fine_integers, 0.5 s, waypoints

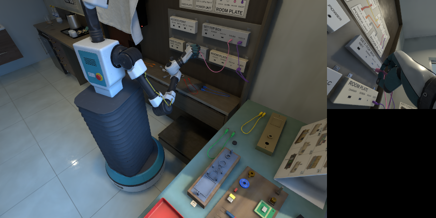R 447 -428 1104, 65 -75 -12, 6 -11 99, 0, tips 18 35 107, 19 54 109, 6 45 62, -10 43 56, -22 42 51. Base. Camera -644 -772 1643, 62 39 -68, 47 -88 -7
44718,-42776,110366,16184,5826,5518,5,1789,3472,10670,1865,5427,10851,643,4526,6221,-1009,4336,5583,-2202,4232,5068,0,0,0

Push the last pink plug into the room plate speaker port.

44882,-42818,104967,16196,5891,5453,0,1890,4374,10168,2066,4527,10250,640,4529,6215,-1018,4350,5641,-2165,4232,5069,1,1,-1
